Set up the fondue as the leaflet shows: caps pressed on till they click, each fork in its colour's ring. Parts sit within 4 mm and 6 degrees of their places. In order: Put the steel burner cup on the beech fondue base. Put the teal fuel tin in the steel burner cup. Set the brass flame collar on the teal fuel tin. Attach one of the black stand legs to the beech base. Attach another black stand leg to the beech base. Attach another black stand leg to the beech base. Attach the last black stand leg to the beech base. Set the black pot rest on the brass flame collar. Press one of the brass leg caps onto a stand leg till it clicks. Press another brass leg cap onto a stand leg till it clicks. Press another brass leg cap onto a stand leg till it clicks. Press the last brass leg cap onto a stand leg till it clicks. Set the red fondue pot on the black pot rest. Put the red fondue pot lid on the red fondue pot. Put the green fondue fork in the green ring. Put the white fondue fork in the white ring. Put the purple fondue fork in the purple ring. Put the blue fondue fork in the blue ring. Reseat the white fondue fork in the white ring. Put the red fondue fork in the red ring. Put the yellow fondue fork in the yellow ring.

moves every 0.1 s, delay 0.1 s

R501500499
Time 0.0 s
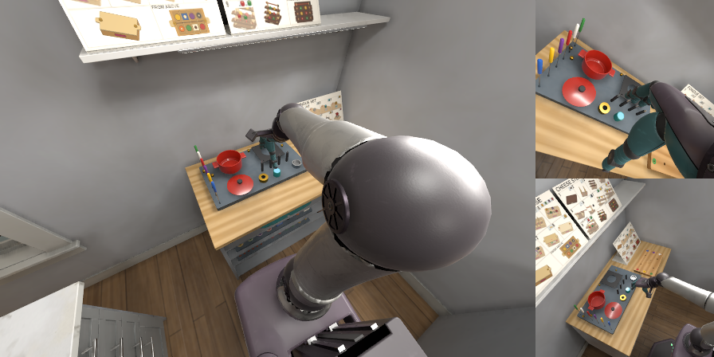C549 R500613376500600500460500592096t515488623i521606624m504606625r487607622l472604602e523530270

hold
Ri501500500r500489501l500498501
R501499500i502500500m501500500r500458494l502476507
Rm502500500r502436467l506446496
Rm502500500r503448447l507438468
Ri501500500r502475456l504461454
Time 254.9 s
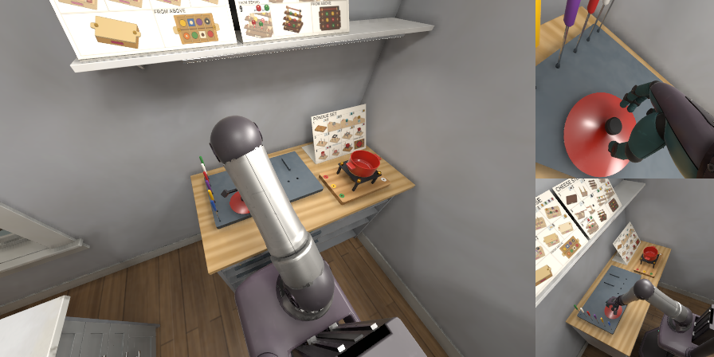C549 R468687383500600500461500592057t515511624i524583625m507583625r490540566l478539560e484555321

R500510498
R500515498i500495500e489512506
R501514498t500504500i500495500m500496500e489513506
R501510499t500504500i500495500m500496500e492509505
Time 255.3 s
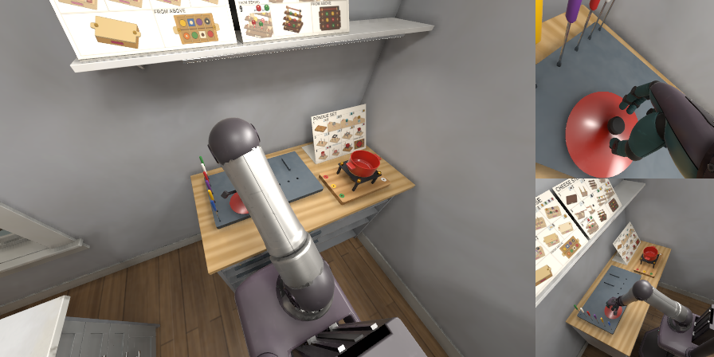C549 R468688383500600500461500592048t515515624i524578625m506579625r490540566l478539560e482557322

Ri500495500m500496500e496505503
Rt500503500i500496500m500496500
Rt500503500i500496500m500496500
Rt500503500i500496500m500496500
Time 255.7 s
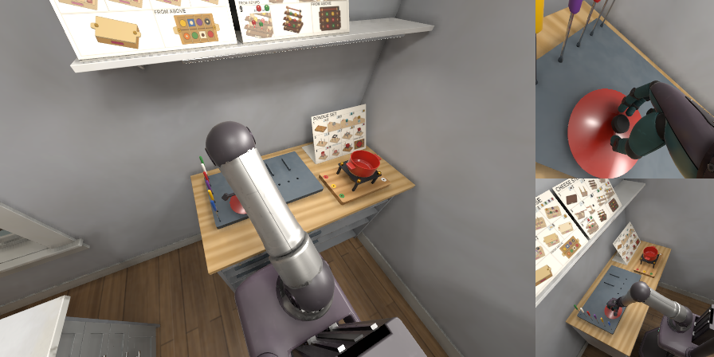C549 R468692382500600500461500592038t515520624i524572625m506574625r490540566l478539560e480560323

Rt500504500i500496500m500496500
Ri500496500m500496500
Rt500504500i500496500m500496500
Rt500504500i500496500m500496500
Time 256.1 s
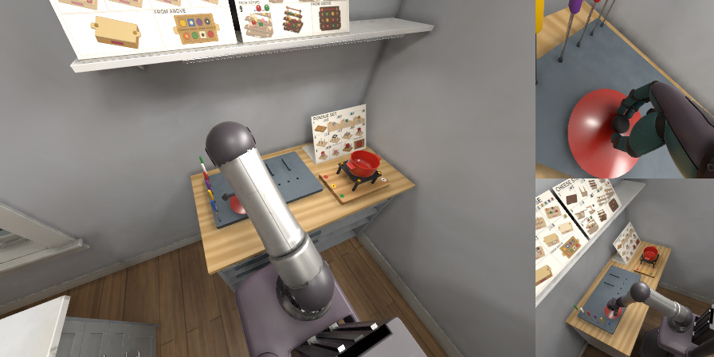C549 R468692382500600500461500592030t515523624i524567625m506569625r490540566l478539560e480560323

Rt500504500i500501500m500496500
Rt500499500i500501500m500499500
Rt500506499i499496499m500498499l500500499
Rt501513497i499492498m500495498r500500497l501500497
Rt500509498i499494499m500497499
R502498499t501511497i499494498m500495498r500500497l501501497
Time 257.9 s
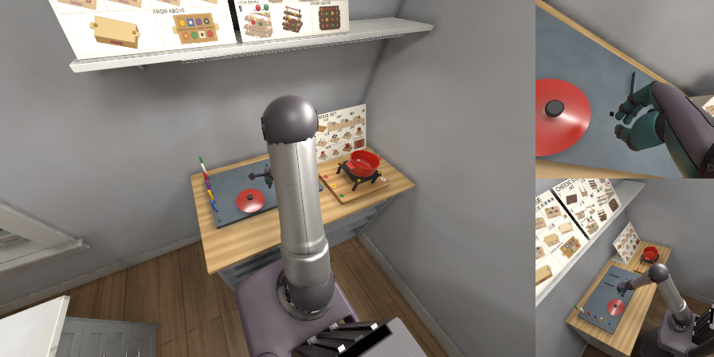C549 R501673391500600500481500598006t515536624i524557625m506558625r490540566l478539559e509545321

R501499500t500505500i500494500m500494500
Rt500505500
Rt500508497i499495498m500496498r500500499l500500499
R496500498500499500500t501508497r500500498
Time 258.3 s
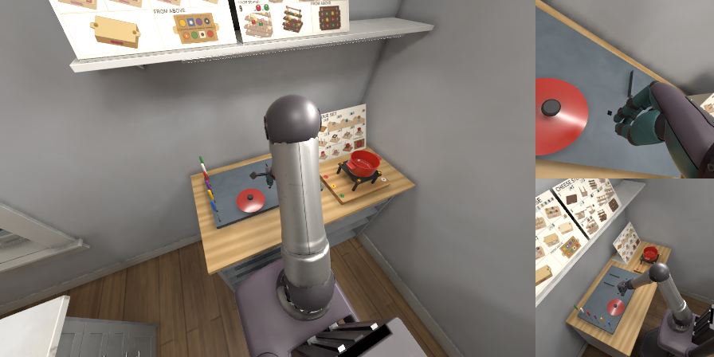C549 R502673392500600500482500598000t515541625i524552626m506551626r490540566l478539560e510545321

R483503494500496500500t500496500i501510502m500508500r500500499
R469506490500492500500t500478501i501519501m501522501l501500500
R455509487500489500500t500469501i501530500m501525501r500500501l501500501
R448512485500487500500t500474500i500522499m500522500
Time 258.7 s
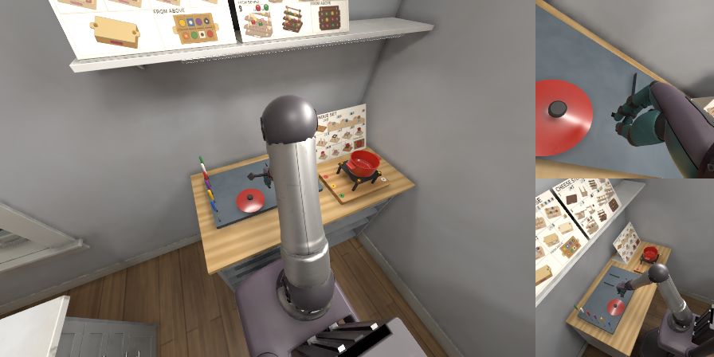C549 R498674390500600500479500598007t515537624i525559627m507559625r490540565l478539559e507546320

R448517485500487500500i499515499m499514500r500500501
R453521486500489500500
R466526490500492500500
R478525493500494500500t500499500
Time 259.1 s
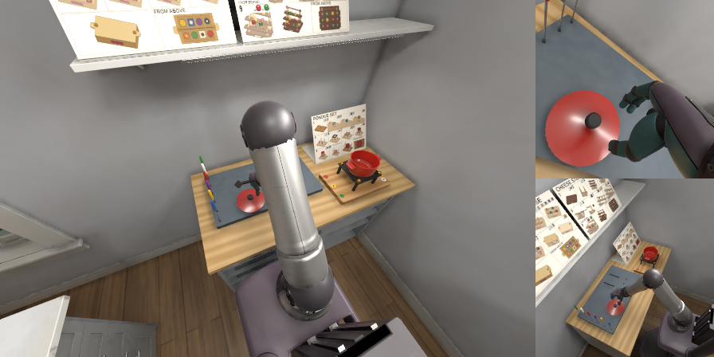C549 R482679386500600500465500594055t515512624i524582626m506582626r490540566l479539560e498549321

R489518496
hold
hold
R501501499
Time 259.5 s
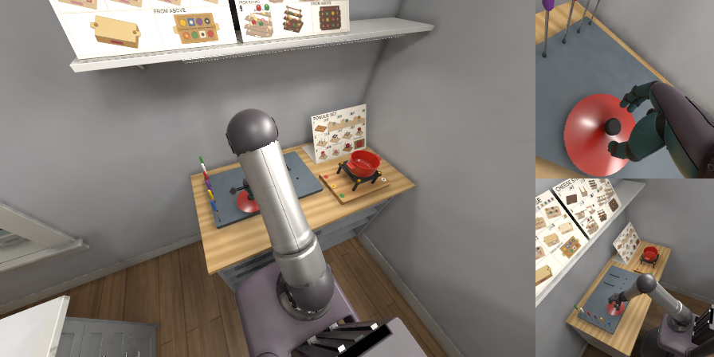C549 R476685384500600499461501592057t515511624i524583626m506583626r490540566l479539560e492554324

R501500499
hold
R501501499t500505500i500495500m500494500
R501507499
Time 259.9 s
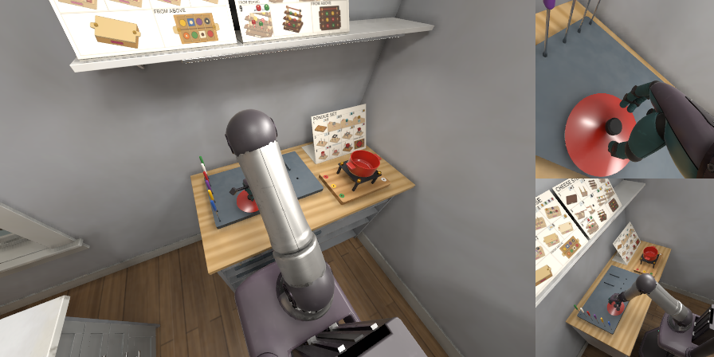C549 R476686384500600500461500592057t515511624i524583626m506583626r490540566l479539560e491554324

R501513499501500501500t500505500i500495500
R500517499t500504500i500495500m500494500
R501516499t500504500i500494500m500494500
Rt500504500i500494500m500494500
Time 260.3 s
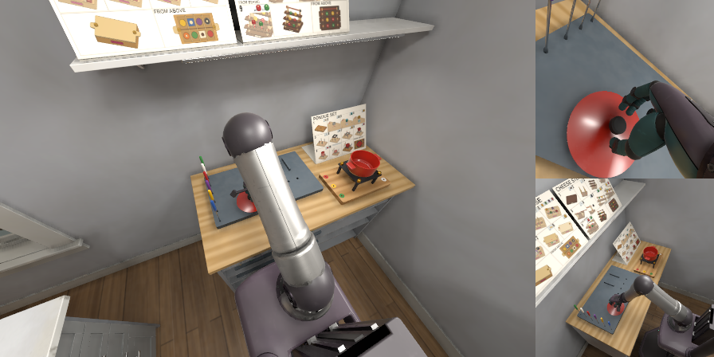C549 R476690384500600500461500592044t515517624i524576626m506575626r490540566l479539560e489556326

R502505500t500504500i500494500m500494500
Rt500504500i500494500m500494500
Rt500504500i500494500m500494500
Rt500505500i500494500m500494500
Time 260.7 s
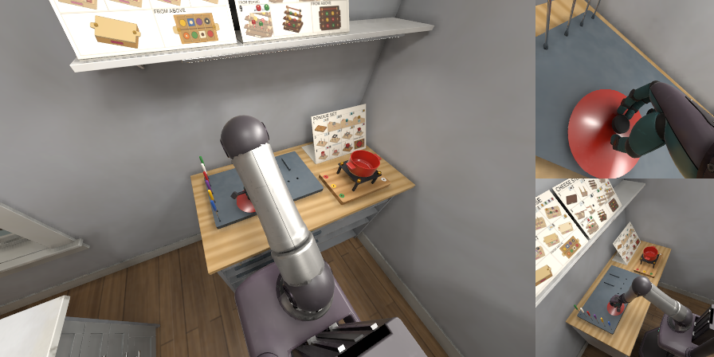C549 R476692384499600500461499592032t515521624i524568626m506567626r490540566l479539560e487559327

Rt500505500i500494500m500494500
Rt500505500i500498500m500499499
Rt500506499i499496499m500496498
Rt501515496i499492497m500492496r500500498l500500498
Rt501521493i498488496m500488495r500500497l500500497
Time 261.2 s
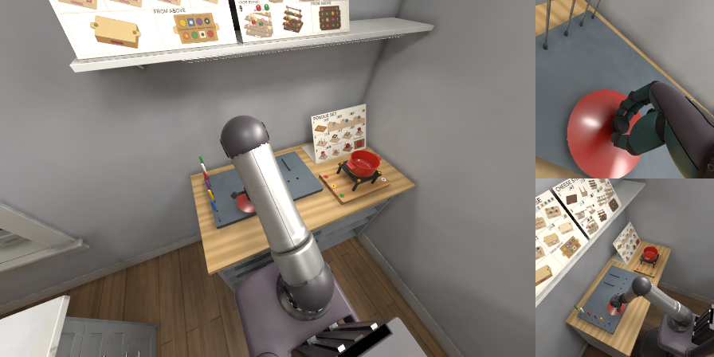C549 R476692384499600500461499592024t515525625i524564626m506564626r490540566l479539560e487559327

Rt501517495i499491497m500490496l501500497
Rr500500497l501500497
Rt501516496r500500497
Rm499491497l500500498
R502496499r500500497l500500498
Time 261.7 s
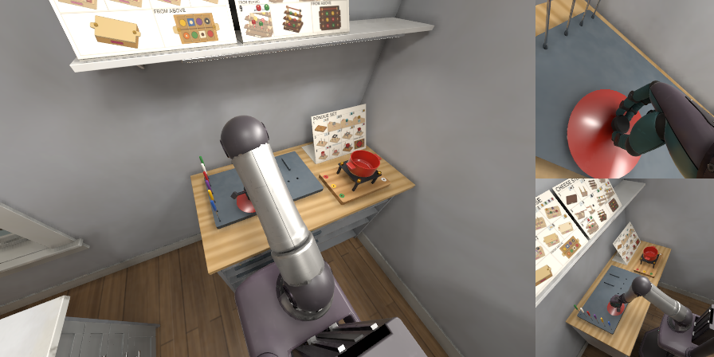C549 R476692384499600500461499592023t516526624i524563625m507563625r490540562l479539556e487559327

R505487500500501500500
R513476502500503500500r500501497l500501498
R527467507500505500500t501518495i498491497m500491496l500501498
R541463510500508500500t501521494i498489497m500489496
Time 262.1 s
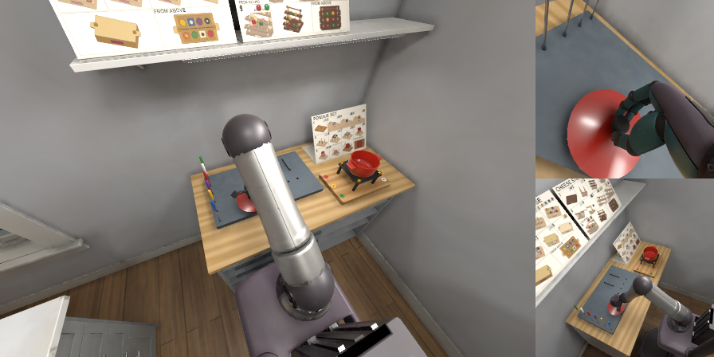C549 R478689384500600500462500592022t516526624i524563625m506563626r491540559l479539553e489557326

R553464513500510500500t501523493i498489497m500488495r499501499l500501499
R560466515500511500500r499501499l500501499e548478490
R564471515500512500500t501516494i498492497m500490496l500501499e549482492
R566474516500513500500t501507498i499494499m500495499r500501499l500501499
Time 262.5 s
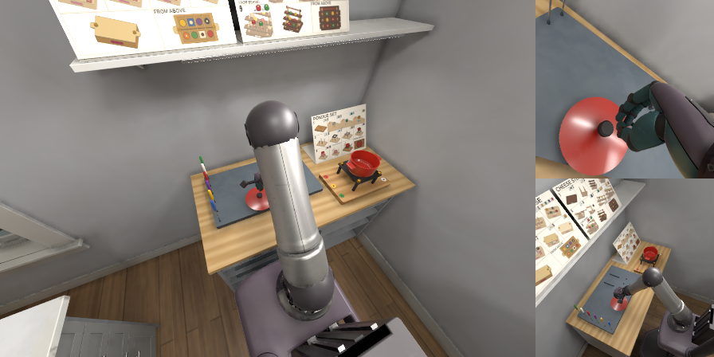C549 R492678389500600501471499596000t516544619i523554623m506553622r490541557l479541552e503548323

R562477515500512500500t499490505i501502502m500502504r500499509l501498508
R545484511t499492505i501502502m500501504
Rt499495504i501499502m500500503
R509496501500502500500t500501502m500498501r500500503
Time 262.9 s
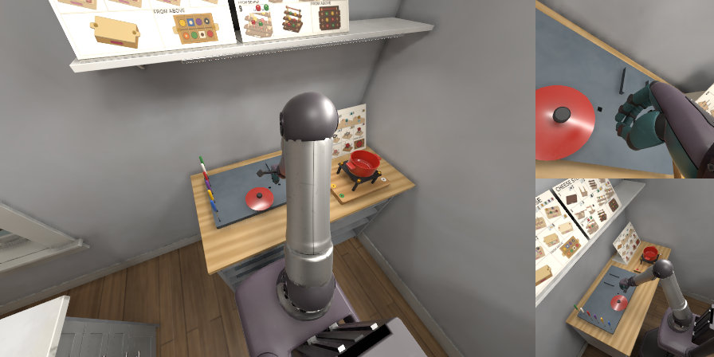C549 R510671394500600501483499599000t515539623i523555625m506553625r490540563l479539557e518544320

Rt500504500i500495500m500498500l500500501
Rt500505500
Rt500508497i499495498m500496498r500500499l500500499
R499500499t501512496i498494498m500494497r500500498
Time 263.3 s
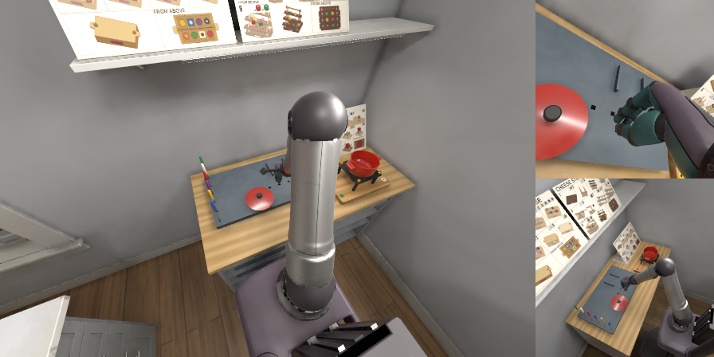C549 R513670394500600500485499599000t515540624i524551626m506551626r490540566l479539560e520544320

R488504496500498500500t501502498i500502500m500502499
R474509492500495500500t500483501i502519502m501519501r500500501
R459514488500493500500t500469501i501528501m501531501l500500501
R451517485500491500500t500469501i500525500m500525501
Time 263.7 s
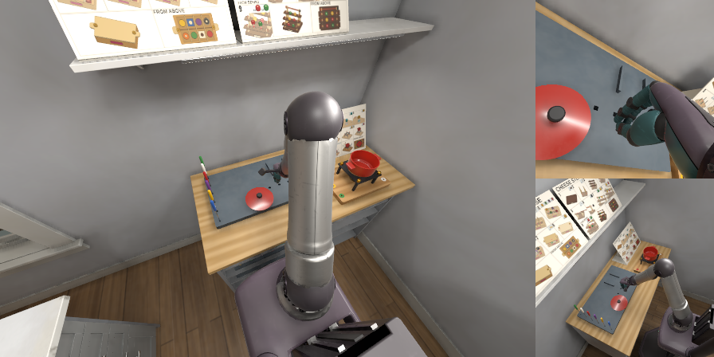C549 R510671393499600500483500599000t515540624i524554626m506554625r490540565l479539559e517544320

R450521485500491499500i499519498m499519499
R454525486500492499500
R465529489500494500500
R477530492500496500500i500502500
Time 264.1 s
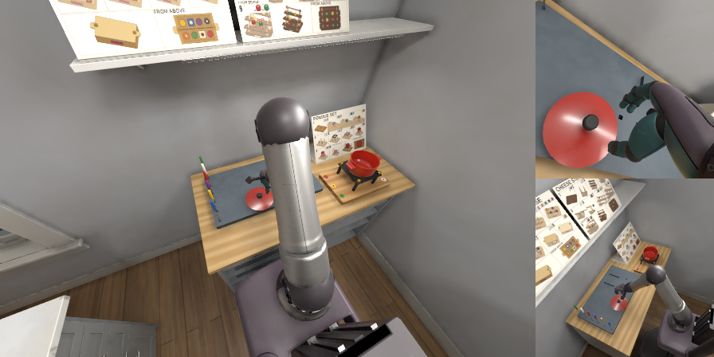C549 R494677389500600500474500597058t515510625i524583625m506583625r490540566l479539559e504548322

R488522495
R495513497
hold
hold
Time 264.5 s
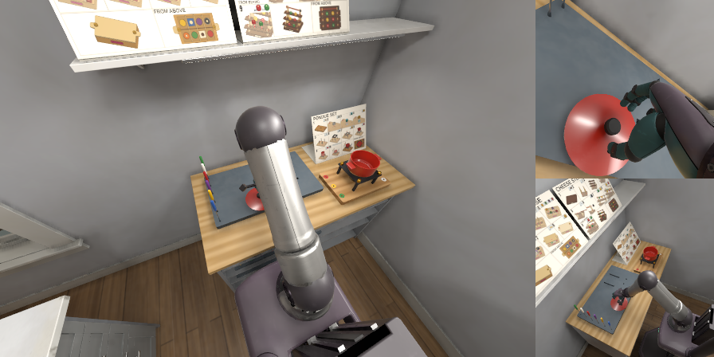C549 R488685387500600500471500596061t515509624i524585625m506585625r490540566l479539560e495553325

hold
hold
R500508500t500505500i500495500m500495500
R500517500
R500523500t500505500i500495500m500495500
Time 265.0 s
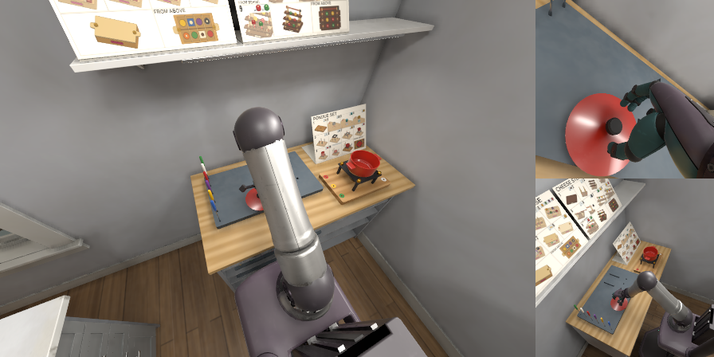C549 R488686387500600500471500596060t515510624i524584625m506584625r490540566l479539560e495554326

R501522500t500504500i500495500m500495500
R501516499t499504500i500495500m500495500
Rt499504500i500495500m500495500
Rt500504500i500495500m500495500
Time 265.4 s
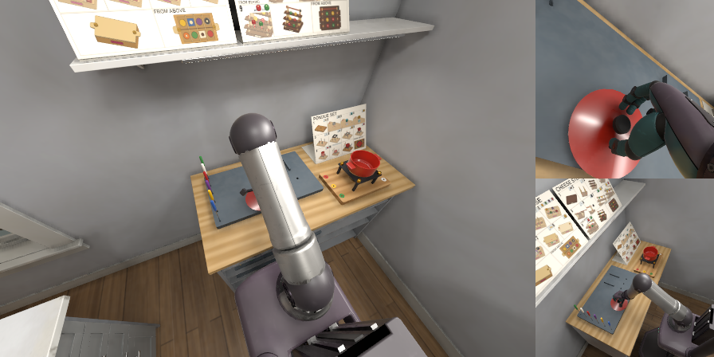C549 R488693387500600500470500596047t515515625i524577625m506577625r490540566l479539560e491560330

Rt500504500i500495500m500495500
Rt500504500i500495500m500495500
Rt500504500i500495500m500495500
Rt500505500i500495500m500495500
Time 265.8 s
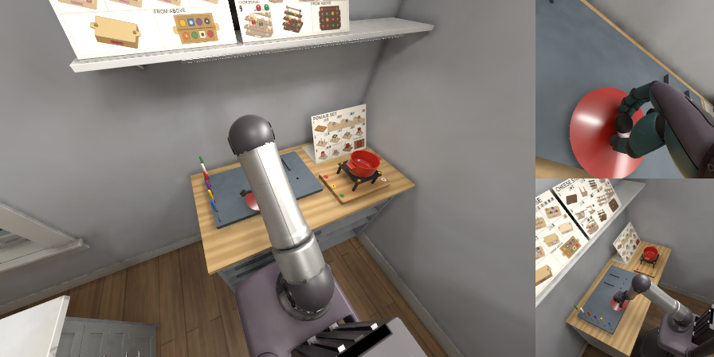C549 R488694387500600500471500596036t515520625i524571625m506571625r490540566l479539560e490560331

Rt500505500i500495500m500495500
Rt500505500i500495500m500495500
Rt500505500i500495500m500495500
Rt500502500i500495500m500495500
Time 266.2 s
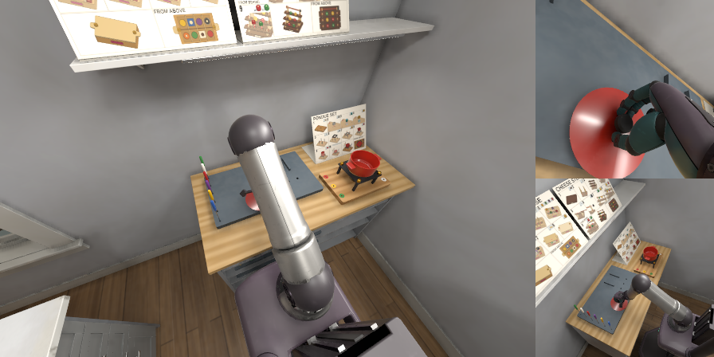C549 R488694387500600500471500596025t515525625i524565625m506565625r490540566l479539560e490560331

Rt500505499i499498499m500498499
Rt501515496i499494498m500495497r500500498l500500498
Rt502524492i498491496m500491495r500500497l501500497
Rt502524491i498489496m500490495
Rt502524492i498488496m499488495r500500497l501501497
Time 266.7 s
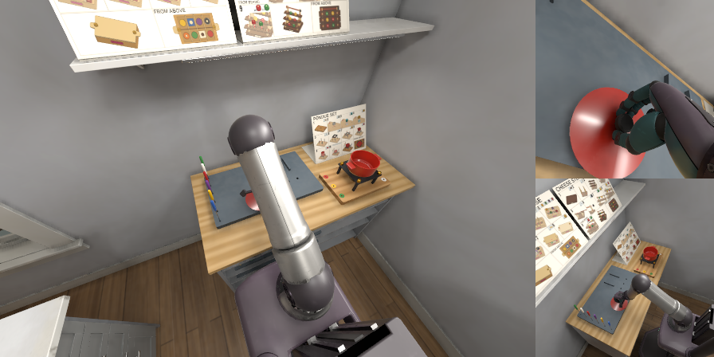C549 R488694387500600500471500596020t515528624i524563625m506563625r490540564l479539558e490561331

R501497500r500500497
R501493500l500500498
R501487500r500500497l500500498
R501482499
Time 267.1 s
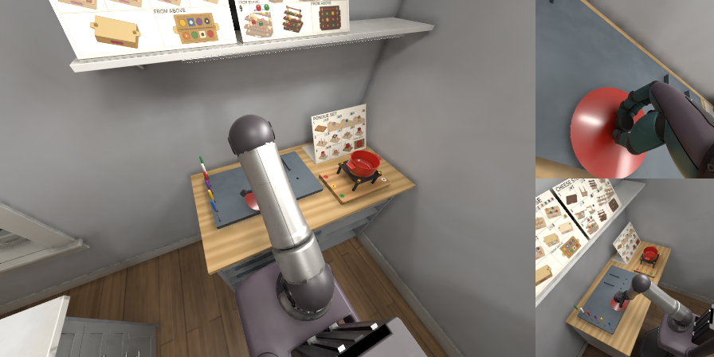C549 R488694387500600500470500596018t515529624i524562625m505563625r490540561l479540555e491560330

R501480499r500501497l500501498
R501484499
hold
Rr500501498l500501498
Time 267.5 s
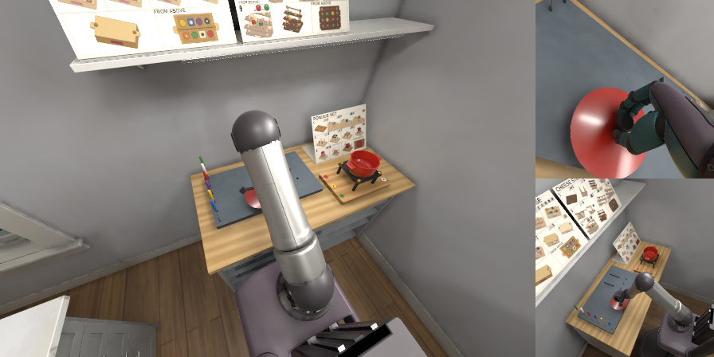C549 R488688387500600500471500596018t515529624i524562625m505563625r490541558l479540553e493556328

hold
hold
R514493503500502500500r499501499
R528488506500505500500e518493500
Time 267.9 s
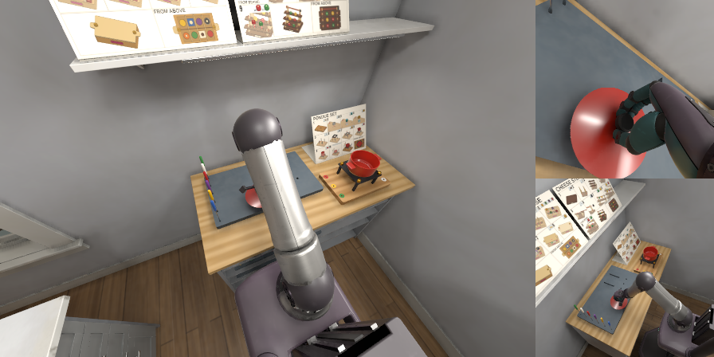C549 R488688387500600500470500596018t515529624i524562625m505563625r490542556l478541551e494555327

R544483510500508500500e529489500
R552480512500510501500e536487499
R556478514500510501500
R558477515500511500500
